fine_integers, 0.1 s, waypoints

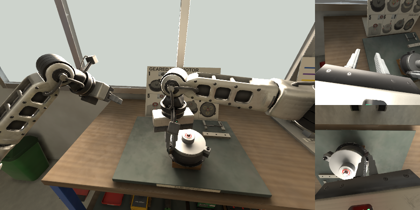R 421 -6 125, -1 0 -100, -23 97 0, 9. L 536 218 215, 65 -28 -71, -39 -92 0, 44. Base. Camera 130 9 440, 86 8 -51, 10 -100 0
42086,-593,12488,3681,-31063,42,870,53607,21834,21490,27137,-5524,11272,4377,0,0,0

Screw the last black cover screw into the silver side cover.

42190,-678,12496,-7059,-30554,110,0,53528,21787,21412,27142,-5592,11274,4377,30,0,4
